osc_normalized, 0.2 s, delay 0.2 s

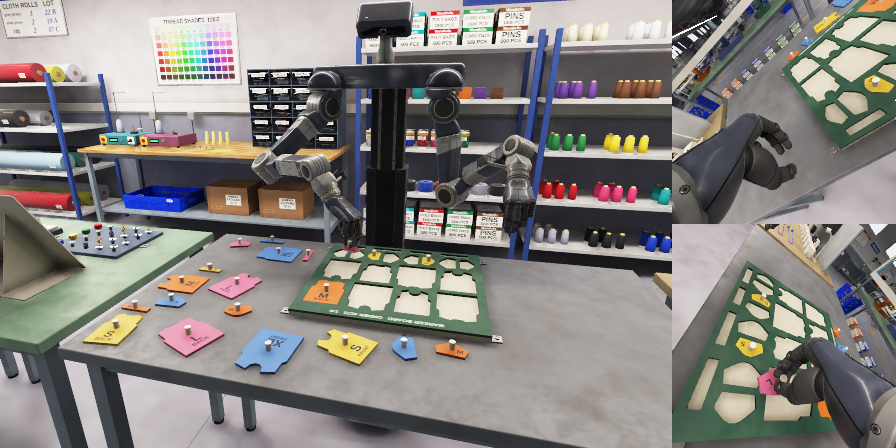R 465 -28 76, 1 -3 -100, 34 94 -3, 3, tips 15 39 125, 24 56 126, 6 58 125, -10 41 59, -21 41 53. L 342 420 118, 0 0 -100, -100 0 0, 21, tips 15 -28 125, 23 -65 125, 6 -65 125, -10 -41 66, -21 -39 60. Base. Camera 1535 224 513, -91 -25 -33, -26 97 -1

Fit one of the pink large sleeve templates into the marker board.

[-0.085, 0.292, -0.003, -0.009, 0.006, -0.270, 1.00, 0.000, 0.000, 0.000, 0.000, 0.000, 0.000, 0.000, 0.000, 0.000, 0.000, 0.000, 0.000, 0.000, 0.000, 0.000, 0.000, 0.000, 0.000, 0.000, 0.000, 0.000, 0.56, 0.000, 0.000, 0.000, 0.000, 0.000, 0.000, 0.000, 0.000, 0.000, 0.000, 0.000, 0.000, 0.000, 0.000, 0.000, 0.000, 0.000, 0.000]
